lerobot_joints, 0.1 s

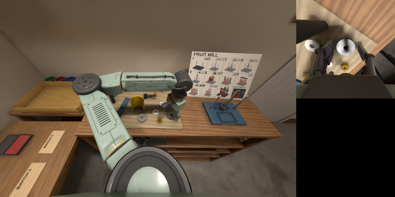R joints -43 97 85 131 -99 -90 -28, 557 -140 833, 0 0 -100, -87 -49 0, 71. Torso joints 611. Base. Head 0 49. Camera 234 0 1338, 66 0 -75, 0 -100 0
{"j1.pos": -43.1, "j2.pos": 97.0, "j3.pos": 84.6, "j4.pos": 130.9, "j5.pos": -98.9, "j6.pos": -89.5, "j7.pos": -27.6, "grip.pos": 60, "t1.pos": 611.3, "forward.pos": 0.0, "left.pos": 0.0, "turn_left.pos": 0.0, "pan.pos": 0.1, "tilt.pos": 48.6}

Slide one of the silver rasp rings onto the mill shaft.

{"j1.pos": -43.0, "j2.pos": 96.7, "j3.pos": 85.2, "j4.pos": 131.0, "j5.pos": -98.2, "j6.pos": -89.3, "j7.pos": -27.7, "grip.pos": 38, "t1.pos": 611.3, "forward.pos": -0.1, "left.pos": 0.0, "turn_left.pos": 0.0, "pan.pos": 0.1, "tilt.pos": 48.6}
